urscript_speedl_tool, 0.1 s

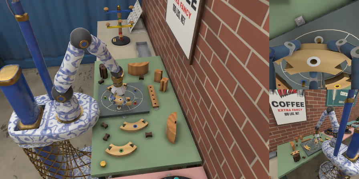R -114 967 962, 1 100 0, -69 0 72, 63, tips 0 -37 145, 30 18 145, -41 22 147. Base. Camera 1068, -1 67 74, 100 2 0

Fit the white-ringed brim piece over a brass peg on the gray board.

speedl(in_tool([0.023, 0.018, 0.081, 0.02, 0.01, -0.35]), a=5)
rq_move(169)
set_thumb([0.000, 0.000, 0.000])
set_index([0.000, 0.000, 0.000])
set_middle([0.000, 0.000, 0.000])
set_base([0.000, 0.000, 0.00])
